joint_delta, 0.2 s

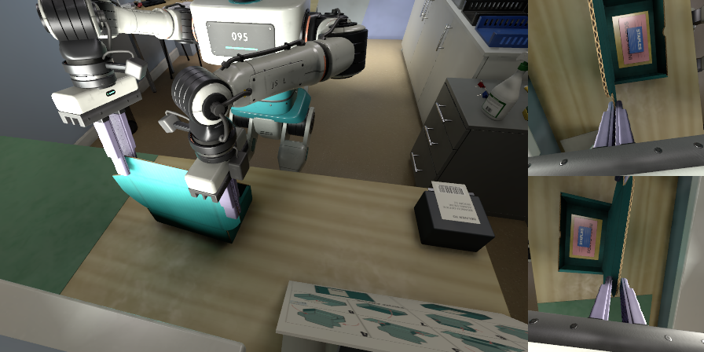R joints 112 11 -93 56 -82 94 -43, 604 -78 976, 21 0 -98, 98 -3 21, 16. L joints 105 13 -98 48 104 -97 -57, 604 144 903, 0 0 -100, -100 2 0, 2. Torso joints 221. Base. Camera 859 323 1335, -62 -25 -74, -31 95 -6

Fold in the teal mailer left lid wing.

R501504501510501500502493 L501504500508500500503498 B500500500
